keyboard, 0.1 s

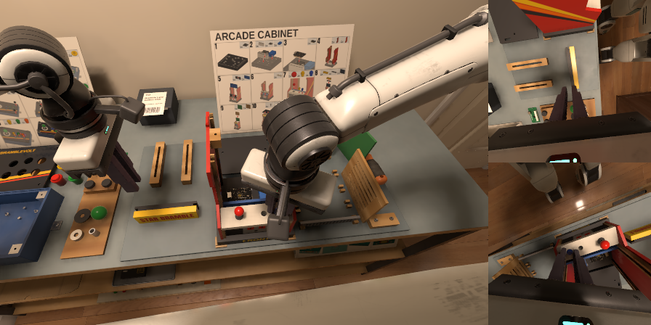R 71 422 188, 6 99 12, -91 0 41, 19. L -233 393 235, 0 100 0, 10 0 -99, 12. Base. Head -8 54. Camera 546, 0 81 59, 100 0 0

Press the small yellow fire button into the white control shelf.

R> r19 z7
